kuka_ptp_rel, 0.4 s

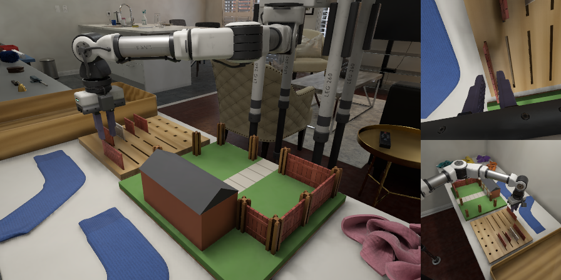R joints -20 93 93 74 86 88 41, 832 -179 103, 0 0 -100, -100 8 0, 20. Torso joints 601. Base. Camera 1141 483 406, -67 -60 -43, -67 74 0

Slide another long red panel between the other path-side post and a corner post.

PTP_REL {A1 0.33, A2 -0.28, A3 0.20, A4 -0.44, A5 0.19, A6 -0.23, A7 0.11}
